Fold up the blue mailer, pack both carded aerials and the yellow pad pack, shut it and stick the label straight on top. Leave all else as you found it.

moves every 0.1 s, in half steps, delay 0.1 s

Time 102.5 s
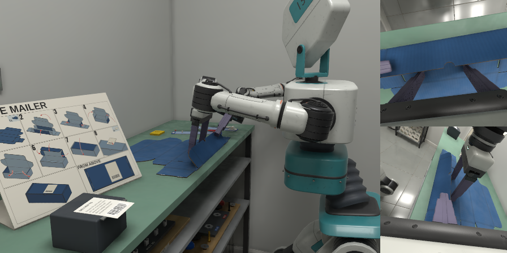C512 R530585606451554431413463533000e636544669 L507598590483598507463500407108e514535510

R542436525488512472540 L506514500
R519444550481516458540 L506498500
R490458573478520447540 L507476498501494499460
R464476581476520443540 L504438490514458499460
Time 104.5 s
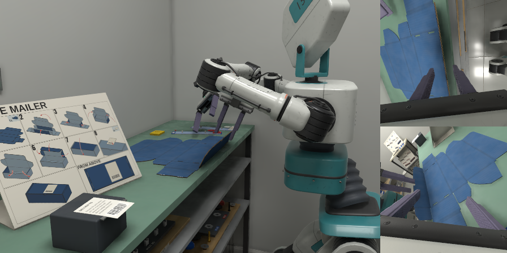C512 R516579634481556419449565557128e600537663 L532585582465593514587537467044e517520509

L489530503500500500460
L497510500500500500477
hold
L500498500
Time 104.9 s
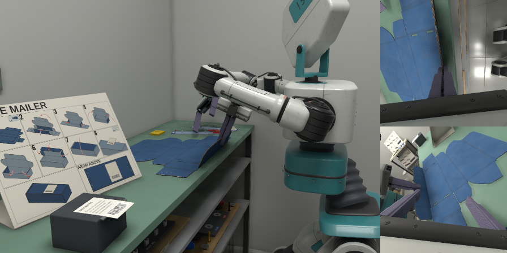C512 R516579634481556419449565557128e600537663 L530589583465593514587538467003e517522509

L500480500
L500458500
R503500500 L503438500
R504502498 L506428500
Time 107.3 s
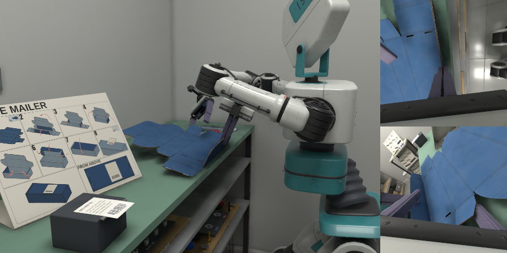C512 R509582613482556419449565556128e596538662 L533589583465592514587538468015e517522510

L497500500499502499540
L499500499500500500540
L500498500500500500540e503492500
L500498500500500500540
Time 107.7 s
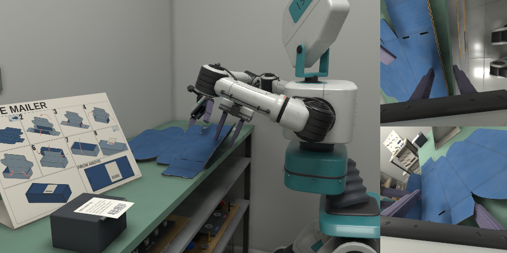C512 R509582612482556419449565556128e596538662 L533590583465593513587538467074e518522510

L500500500500500500534
hold
hold
L497504500
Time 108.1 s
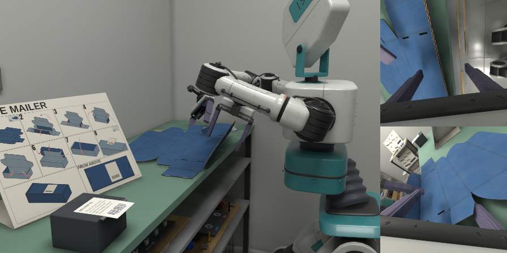C512 R509583613482556419449565556128e596538662 L533590583465593514587538467116e518521510

L482526505498500496500
L468548511497500494500
L475554510498500496500
L492550503
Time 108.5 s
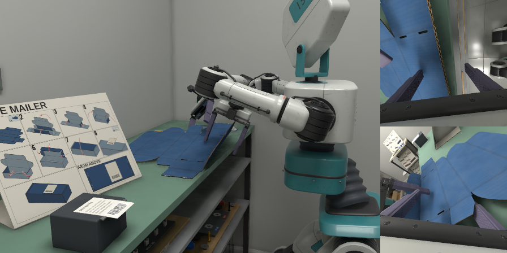C512 R509583613482556419449565556128e596538662 L529597585468594512588535467116e516527510

R501498499 L500544500
R503496500500496503500 L501540499
R516484501499482513500e501494499 L504536498
R530470500500470527500
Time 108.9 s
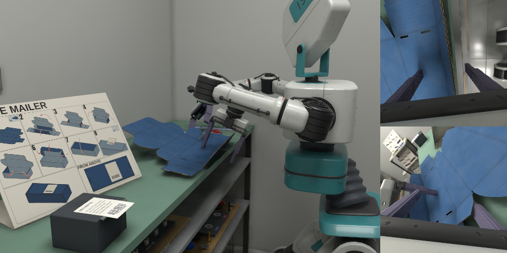C512 R509583613483556419448565556128e596538662 L528602585465593514587538468117e516529511

R538468497500466535500 L506524497
R541470491500466538500
R541478488502468540500
R540484486500472535500
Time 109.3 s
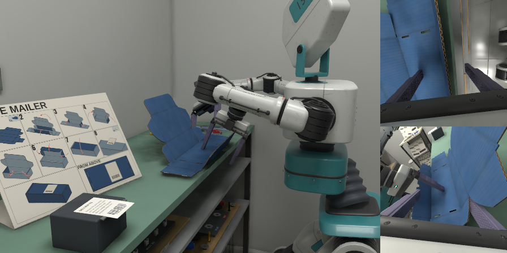C512 R517579613489555417425550543128e599538663 L528603585463592514586539468117e516529511

R526490489499482521500
hold
hold
hold
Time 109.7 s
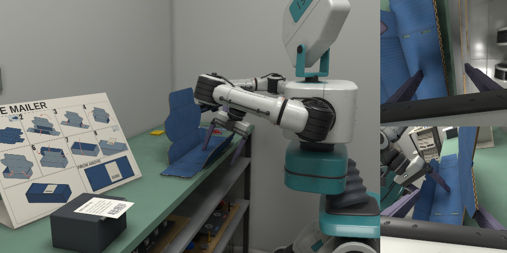C512 R522577611490554417413536534128e604539665 L528604585465593514587538467116e516529511

R520494478502498507500
R538492462505498515500
R549496461505498521500
R550504472505496524500
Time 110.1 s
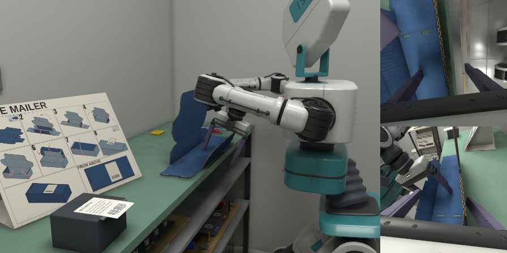C512 R526576608486556418411529535128e610539667 L528604585465593514587538467116e516529511

R549516480507496525500
R542526484508496527500
R525530490511496535500
R507530495513498539500
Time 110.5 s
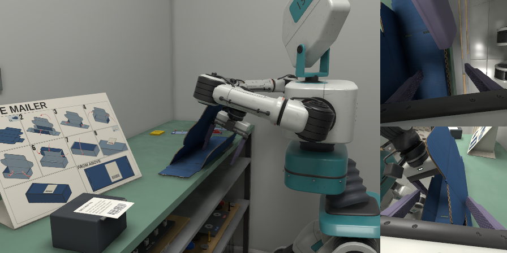C512 R534579603474557422407508536128e625542669 L528604585465592514586538467116e516529511

R483530504510498525500e511504500
R464528510e470494500 L499512499
R455528510498498493500 L501490499
R461524507495498485500 L501464493495500490500
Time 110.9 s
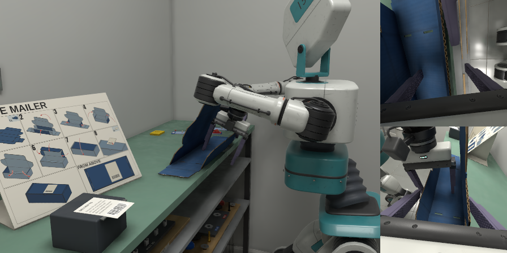C512 R531584604463556426408486536128e629543669 L528604585465593514587538467116e516529511

R469524504495500482500 L497430468495500485500
R476524500495500482500 L490412440494500480500
R484526499498500487500 L483414436490500475500
R491522498500500494497 L476426440489500471512
